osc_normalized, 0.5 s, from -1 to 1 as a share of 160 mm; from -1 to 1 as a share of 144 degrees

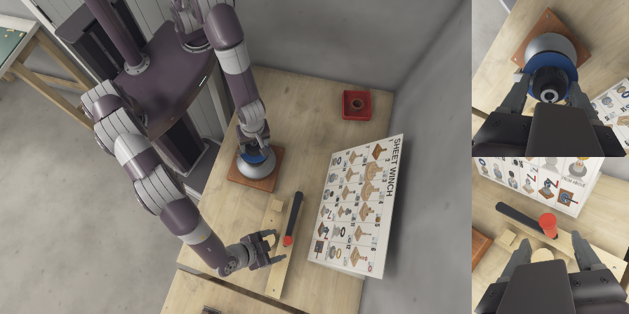R 613 -238 121, 44 55 -71, 79 -61 1, 70. L 392 -4 201, -1 0 -100, 70 71 0, 68. Base. Camera 619 -305 1033, -28 26 -92, 84 54 -11

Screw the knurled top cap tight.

[0.063, 0.077, -0.083, 0.000, 0.000, 0.000, -0.20, 0.002, 0.002, -0.004, -0.001, 0.002, -0.011, 0.40, 0.000, 0.000, 0.000]
